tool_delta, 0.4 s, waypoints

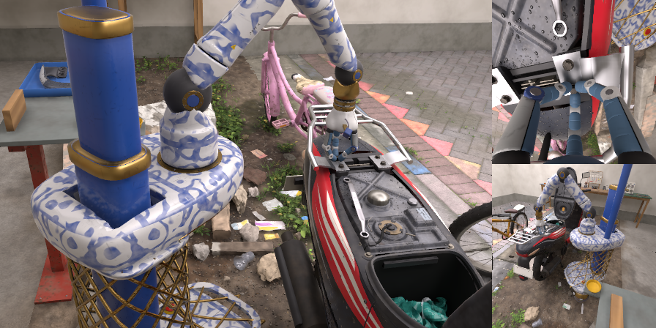R 280 655 1234, -1 100 0, -86 -1 51, 8, tips 0 -13 145, 11 4 145, -9 7 146. Base. Camera 705, 1 49 87, 100 -3 0

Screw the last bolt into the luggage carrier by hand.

R500500500500501610492t500508496i488497494m510490493 B500500500
